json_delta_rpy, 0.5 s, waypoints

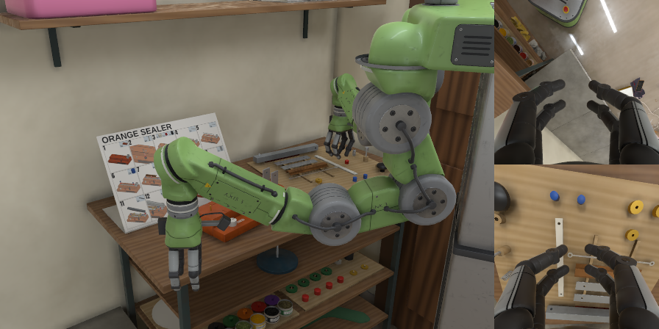R 338 -597 87, 0 1 -100, 48 88 1, 25, tips 18 -21 146, 18 20 147, -18 20 146, -18 -20 146. L 423 359 144, 0 0 -100, -43 90 0, 35, tips 18 25 147, 18 -25 147, -18 -25 147, -18 25 147. Base. Camera -12 1027 716, 38 -84 -38, -91 -41 -1

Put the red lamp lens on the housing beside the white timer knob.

{"right": {"position": {"x": -25.1, "y": -88.0, "z": -42.5}, "rotation": {"roll": -0.6, "pitch": -0.2, "yaw": -2.0}, "thumb": {"thumb_x": 0.0, "thumb_y": -0.3, "thumb_z": 0.0}, "index": {"index_x": 0.0, "index_y": 0.6, "index_z": 0.0}, "middle": {"middle_x": 0.0, "middle_y": -0.1, "middle_z": 0.1}, "ring": {"ring_x": 0.0, "ring_y": 0.1, "ring_z": 0.1}}, "left": {"position": {"x": -0.2, "y": -0.5, "z": 0.3}, "grip": 0.28, "thumb": {"thumb_x": 0.0, "thumb_y": 0.6, "thumb_z": 0.1}, "index": {"index_x": 0.0, "index_y": -0.3, "index_z": 0.2}, "middle": {"middle_x": 0.0, "middle_y": -0.3, "middle_z": 0.2}, "ring": {"ring_x": 0.0, "ring_y": 0.3, "ring_z": 0.2}}, "base": {"forward": -0.1, "left": -0.2, "turn_left": 0.0}}
